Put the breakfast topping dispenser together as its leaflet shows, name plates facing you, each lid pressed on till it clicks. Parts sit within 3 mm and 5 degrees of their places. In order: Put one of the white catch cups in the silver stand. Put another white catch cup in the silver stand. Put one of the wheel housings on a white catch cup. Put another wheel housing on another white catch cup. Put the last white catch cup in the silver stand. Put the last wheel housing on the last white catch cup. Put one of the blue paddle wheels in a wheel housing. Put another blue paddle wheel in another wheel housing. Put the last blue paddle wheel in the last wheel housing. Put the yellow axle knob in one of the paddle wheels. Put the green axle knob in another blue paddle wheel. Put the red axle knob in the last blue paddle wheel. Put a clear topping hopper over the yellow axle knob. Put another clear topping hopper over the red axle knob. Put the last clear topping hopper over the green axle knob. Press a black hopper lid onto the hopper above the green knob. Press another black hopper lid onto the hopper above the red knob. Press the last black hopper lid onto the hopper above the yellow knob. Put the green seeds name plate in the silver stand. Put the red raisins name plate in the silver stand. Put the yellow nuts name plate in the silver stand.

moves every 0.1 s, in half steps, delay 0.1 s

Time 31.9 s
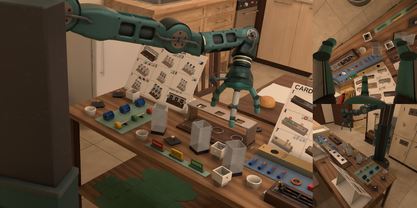C525 R571636544500600500526500597148t500416653i573542653m427542653e515572536

hold
R494522504498498498500t500506500i495497500m505497500
R484556509496494494500t500512500i490494500m510494500
R475592515497498488500t500511500i490494500m510494500
R471616518501506480500t500509500i491495500m509495500
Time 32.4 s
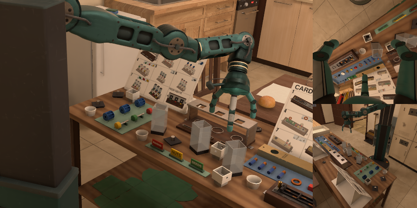C525 R568646546504600498524501597131t500426653i564537653m436537653e510583536

R463622520507518472500t500506500i491495500m509495500
R453616522514528463500t500505500i491495500m509495500
R443600523520540457500t500505500i491495500m509495500
R437580523526550455500t500507500i497498500m503498500
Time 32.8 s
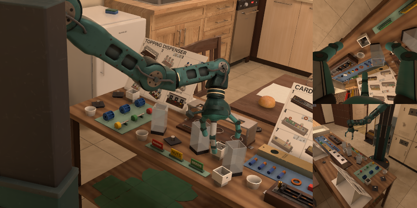C525 R560670551529596503541485590110t500433653i554531653m446531653e493609533

R433558523532556456500t500508500i497498500m503498500
R433538523534560460500t500501500i499499500m501499500
R435522523534564464500t500501500i492495500m508495500
R435510523537568470500i498499500m502499500
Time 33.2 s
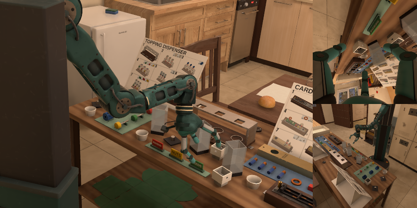C525 R547679556558582504564452560102t500438653i550529653m450529653e471625526

R435502521539568476500t500504500
R437494521539570480500t500507500i495497500m505497500
R437490521539572486500t500503500i501501500m499501500
R437484521540572492500
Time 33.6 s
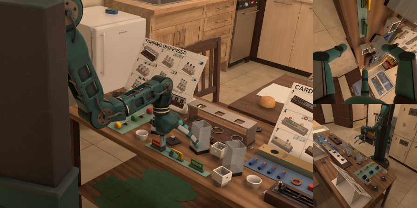C525 R533678560569572492573432507092t500444653i546527653m454527653e459631521

R437482521538572498500
R439478521538572502500
R439478521538572506500
R439476519541572512500
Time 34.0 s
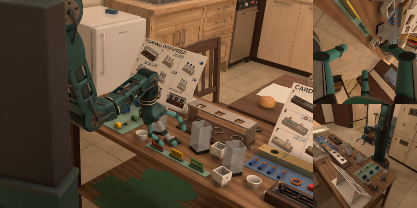C525 R520674565561576478562437453097t500443653i549528653m451528653e454632520

R439476519541572518500
R437476519539570522500
R437478519537568526500
R435480519538566530500
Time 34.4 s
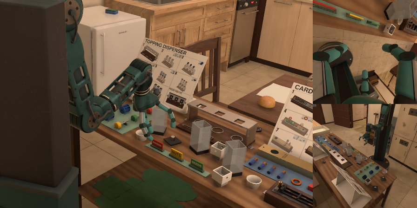C525 R506669569537590477534464413097t500443653i549528653m451528653e452633519

R435486521538564534500
R433494521538560534500
R439500519534552532500
R449506515525538525500
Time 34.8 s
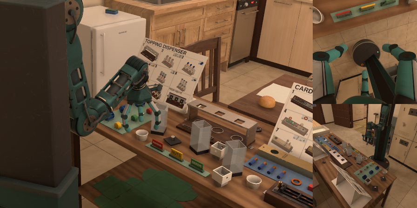C525 R492668574507600493498493400097t500443653i549528653m451528653e448634514

R466508510515522515500
R484504505506510508500
hold
hold
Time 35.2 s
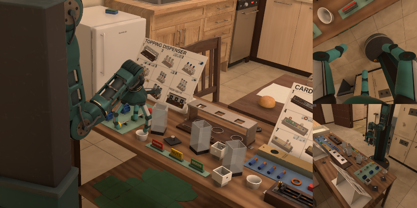C525 R487668575500600500487500401097t500443653i549528653m451528653e446634511

hold
R500500500
B502500498
B510500491
B522500480
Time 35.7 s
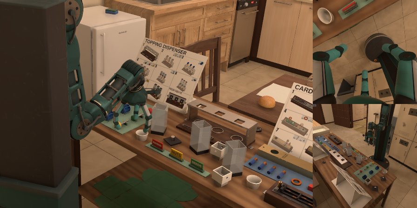C525 R488668576500600500487500401097t500443653i549528653m451528653e446634512

B535499468
R504504508 B546498457
B555497450
R504504504 B561497445
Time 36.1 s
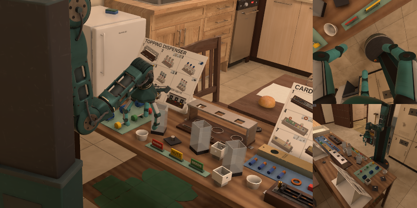C525 R501668584500600500477500403097t500443653i549528653m451528653e455634528

B565497442
R502500498 B567496439
B567496439
B563497444
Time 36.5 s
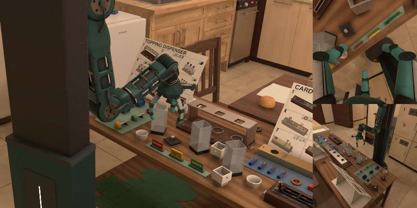C525 R527669597500600500461500408097t500443653i549528653m451528653e472634549

B557497450
B549498455
B539498464
B528499476
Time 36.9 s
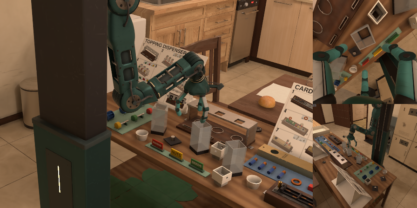C525 R551669604499600500448499414097t500443653i549528653m451528653e487634563

B515499487
R494498498
R494496498
hold
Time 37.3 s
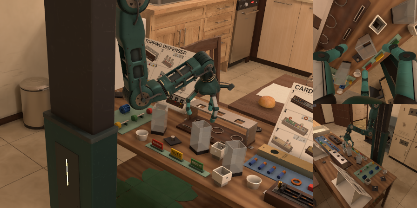C525 R556669606499600500445499416097t500443653i549528653m451528653e490634566

hold
hold
hold
hold
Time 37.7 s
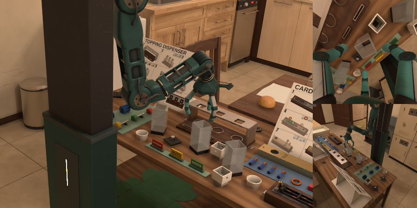C525 R556668605500600500445500416097t500443653i549528653m451528653e490634566

hold
hold
hold
R500516496502502498500 B500500500
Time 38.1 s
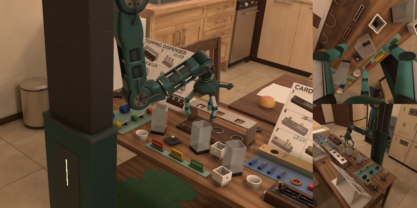C525 R556668605500600500445500416097t500443653i549528653m451528653e490634566

R500532494504502498500
R498534494502502500500
R498524498498500500500
R500512500496498500500
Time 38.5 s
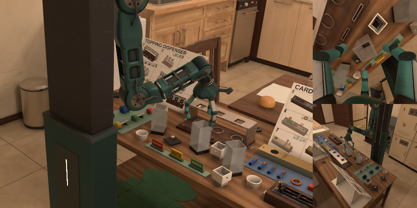C525 R555674604500600501444501417097t500443653i549528653m451528653e487635564

hold
hold
R500500500
R500504500t500502500i498499500m502499500
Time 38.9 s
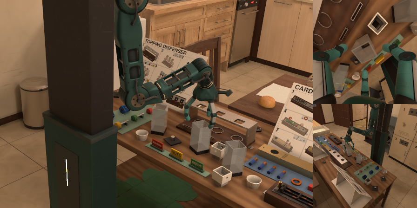C525 R556675604500600500445500417097t500443653i549528653m451528653e487635565

R500524500t500507500i493496500m507496500
R500542500502500500500t500511500i490494500m510494500
R500546500t500510500i490494500m510494500
R500536500t500511500i490494500m510494500
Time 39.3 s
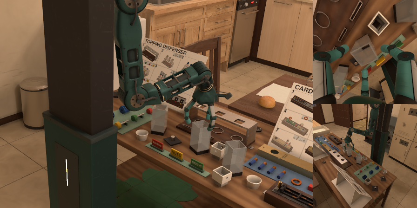C525 R556681604500600500445500416081t500451653i542524653m458524653e486635564

R500522500t500512500i489494500m511494500
Rt500512500i490494500m510494500
Rt500503499i496498499m505497499
Rt500507497i493496497m511494496
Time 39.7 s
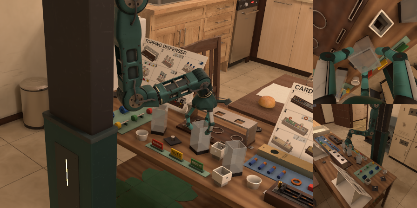C525 R556684604500600501445501416062t500460654i532518653m465520654e486635564

Rt500513495i487492494m518490493
hold
hold
hold
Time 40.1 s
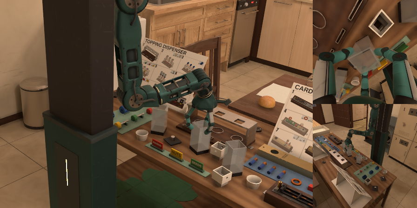C525 R556685604500600501445500417060t500460652i530518652m466520652e485635564

R500476500
R498452496500498500500
R489436485500484500500
R476438469500470500500
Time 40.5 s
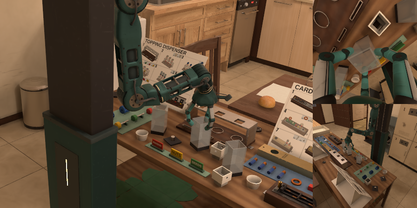C525 R555677603500600501449501414060t500460652i530518651m466520652e486635564

R461460452500460502500
R453490442500458502500
R459520452500466500500
R474542469500476500500
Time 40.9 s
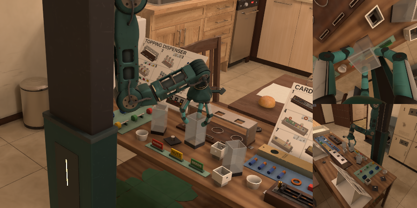C525 R546673593500600501473501404060t500460652i530518651m466520652e480635561

R487546487m516489495
R498540496498496502500m516489495
R500524500i489494497m516489495
Rm516489495
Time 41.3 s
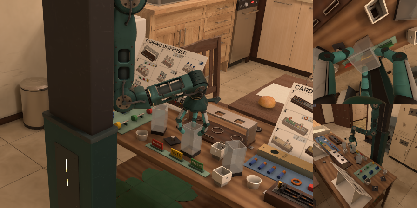C525 R545681591499600500479500402060t500460652i530518651m466520652e478635561

Rm516489495
Rm516489495
Rm516488495
R500506500502500500500m516488495
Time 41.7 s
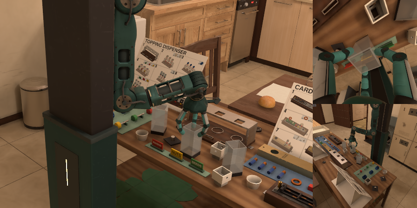C525 R545681591499600500479500402060t500460652i531518652m466520652e478635561

R500514500m516488495
R500516500m516488495
R500512500m516488495
R500506500m516488495
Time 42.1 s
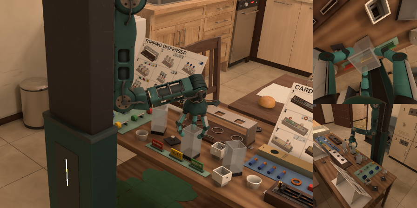C525 R545684591499600501479501402060t500460652i531518652m466520652e477635561

Rm516488495
Rm516488495
Rm516488495
Rt500489500i506504500m493504500
Rt500488500i508505501m492505501
Rt500486501m492505501
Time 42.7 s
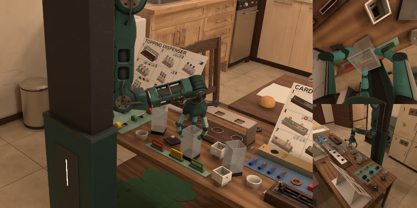C525 R545684591499600501479501402070t500453652i534520652m462522652e477635561

R500502500t500489500i508505501m492505500
Rt500497500i507504500
Rt500502500i507504500
Rm499500500
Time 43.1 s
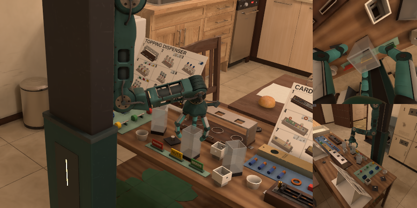C525 R545685591499600501479501402088t500445652i543525653m455526653e477635561

hold
hold
Rt500501500
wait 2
R500476500
R500454500
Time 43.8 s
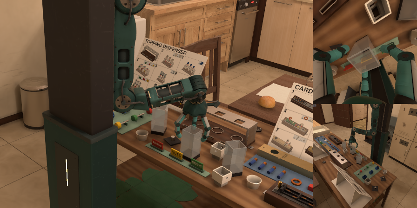C525 R545684591499600501479501402088t500448653i545526653m455526653e477635561

R500446502
R500454500
R500472500
hold
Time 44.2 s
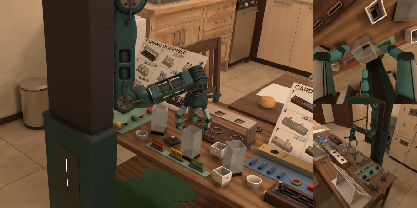C525 R545674591500600501479501402088t500448653i545526653m455526653e479635561

hold
hold
Rt500508500i509505500m507496500
hold
Ri509505500
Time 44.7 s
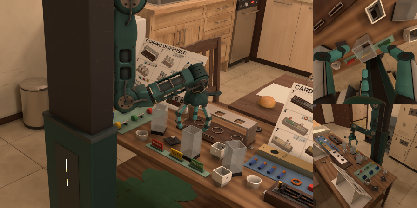C525 R545674591499600501479501402086t500452653i549528653m458525653e479635561

Ri509505499
Ri509505499
Ri509505499
Ri509505498
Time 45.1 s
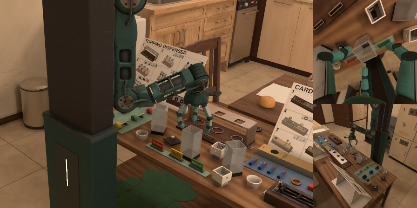C525 R545674591499600501479501402089t500456653i560534652m461522653e479635561

Ri509505498
Ri509505497
Ri509505497
Ri508505497
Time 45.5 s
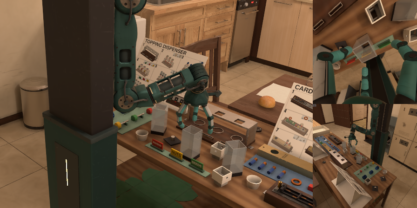C525 R545674591499600501479501402096t500456653i570540650m461522653e479635561

Ri508505496
R496498504500498500500i513507493
R475490525500488496500i512507493
R451482551497476490500
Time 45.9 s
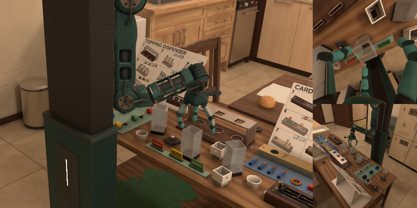C525 R544674592500600501480501402105t500456653i582547645m461522653e478635561

R430474570497470484500i506504497
R416468580499468484500i505503498
R408468581503468484500i504502498
R406472579505468484500i505503497
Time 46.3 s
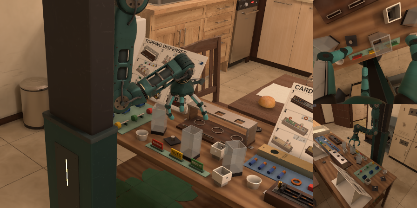C525 R530668607511599500502500400112t500456653i591552640m461522653e471634555

R404476575505466482500i505503497
R400480573505464482500
R393488568505464482500i504503497
R391494566507464482500i504502497
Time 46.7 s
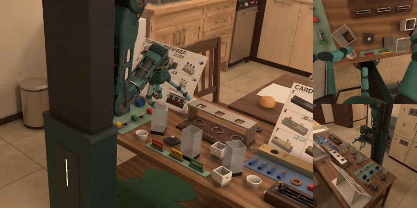C525 R510663623524597507526500403116t500456653i596556637m461522653e474634547

R389500562507462482500
R387504558507462482500
R385510554507462480500t500501500
R384516550507460480500
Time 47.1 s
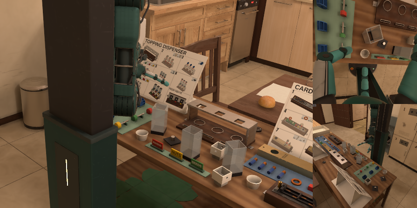C525 R487663636535592518551498414119t500456653i600558634m461522653e482634550

R384524546507458478500t500501499
R384530544509458478500
R386536540509458478500t500501499
R386542536509456476500
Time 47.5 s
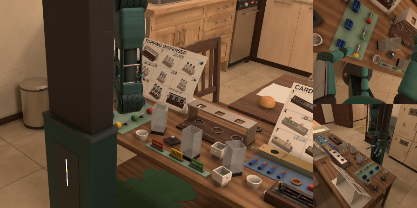C525 R463668646542584534573491432118t500457652i600558634m462522653e482635559

R388550534509454474500
R392556534509454474500
R400566535511452471500
R410574539511452471500
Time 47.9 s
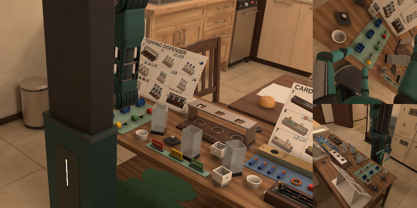C525 R440678653544572553588478457118t500458651i600558634m462522653e474635568

R434576543511454471500
R460570546509458474500
R488556543507470482500
R506540536503484490500
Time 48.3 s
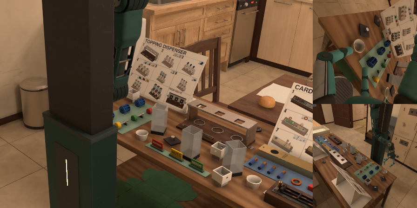C525 R428692663539559571591461483118t500458651i600558634m462522653e467633575

R511520521502494496500
hold
hold
R500500500
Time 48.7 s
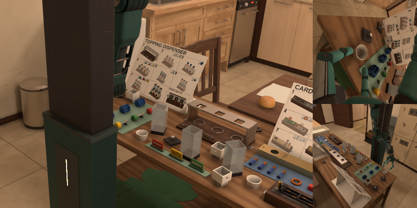C525 R429696666538557573590459486118t500458651i600558634m462522653e466632577

R502502502
R509510514
R515520523498500502500
R517524527
